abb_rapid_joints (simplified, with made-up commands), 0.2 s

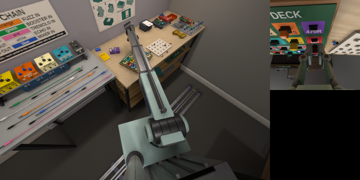R joints 3 87 240 239 -25 -111 132, 888 -139 68, -43 -37 -82, 66 -75 0, 13. Torso joints 687. Base. Camera 18 152 790, 47 -13 -87, -27 -96 0
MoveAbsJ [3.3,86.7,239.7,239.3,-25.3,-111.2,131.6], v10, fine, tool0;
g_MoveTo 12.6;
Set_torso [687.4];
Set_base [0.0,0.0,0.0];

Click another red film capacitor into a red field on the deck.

MoveAbsJ [3.3,86.3,240.0,239.6,-25.1,-110.8,131.8], v10, fine, tool0;
g_MoveTo 0.3;
Set_base [0.1,-0.2,0.0];
